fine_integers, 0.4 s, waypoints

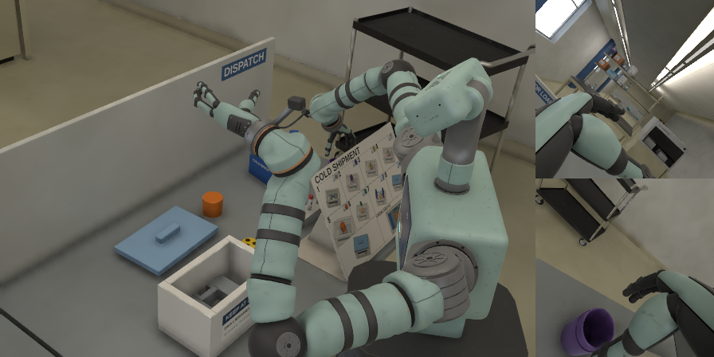R 211 -734 965, -1 0 -100, -75 -66 1, 75, tips 13 -5 105, 18 83 105, 3 83 105. L 443 61 1507, 23 -97 8, -97 -24 -9, 81, tips 13 10 103, 18 -89 104, 3 -89 105. Base. Camera 269 1148 2036, 7 -84 -54, -99 -13 7
21111,-73364,96527,28616,-12886,-115,7488,1280,-450,10454,1766,8277,10522,347,8319,10548,44319,6137,150673,12776,-11109,14899,8060,1270,1026,10333,1783,-8897,10428,341,-8946,10526,0,0,0

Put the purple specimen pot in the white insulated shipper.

21204,-73277,95931,28650,-12898,-5,6925,1280,50,10454,1766,7777,10522,347,7919,10548,44335,6142,150673,12777,-11115,14901,8060,1268,1025,10334,1784,-8896,10429,341,-8945,10527,-4,-15,-2
